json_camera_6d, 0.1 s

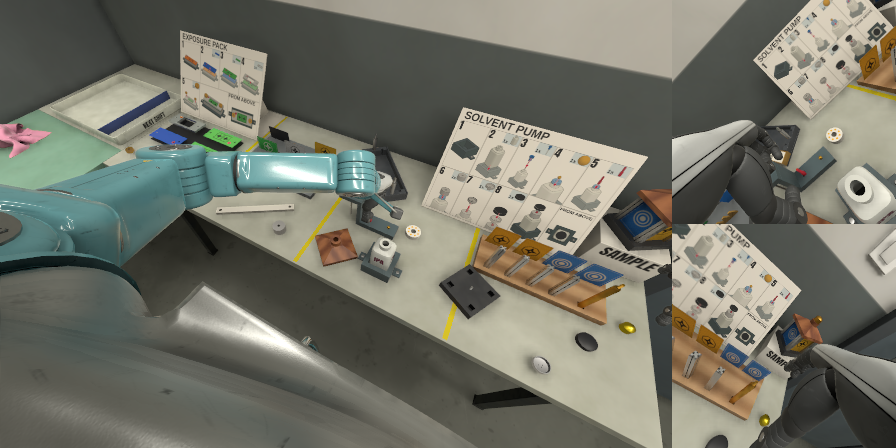R 603 128 495, 0 59 81, 63 -63 46, 96, tips 15 -12 123, 21 106 124, 4 106 125. L 94 -37 659, -1 58 81, -48 71 -51, 26, tips 16 -17 108, 17 -73 108, 6 -44 74. Base. Camera 678, 0 -59 -81
{"right": {"position": [0.603, 0.128, 0.495], "rotation": [-0.776, -0.510, 0.371, 0.631, -0.627, 0.457], "gripper": 0.096, "thumb": [0.015, -0.012, 0.123], "index": [0.021, 0.106, 0.124], "middle": [0.004, 0.106, 0.125]}, "left": {"position": [0.094, -0.037, 0.659], "rotation": [0.877, 0.393, -0.275, -0.480, 0.711, -0.514], "gripper": 0.026, "thumb": [0.016, -0.017, 0.108], "index": [0.017, -0.073, 0.108], "middle": [0.006, -0.044, 0.074]}, "base": [0.000, 0.000, 0.000]}

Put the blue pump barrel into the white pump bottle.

{"right": {"position": [0.603, 0.128, 0.495], "rotation": [-0.776, -0.510, 0.371, 0.631, -0.627, 0.457], "gripper": 0.096, "thumb": [0.015, -0.012, 0.123], "index": [0.021, 0.106, 0.124], "middle": [0.004, 0.106, 0.125]}, "left": {"position": [0.082, -0.057, 0.675], "rotation": [0.877, 0.393, -0.275, -0.480, 0.712, -0.513], "gripper": 0.020, "thumb": [0.016, -0.021, 0.108], "index": [0.017, -0.069, 0.106], "middle": [0.006, -0.044, 0.073]}, "base": [0.000, 0.000, 0.000]}
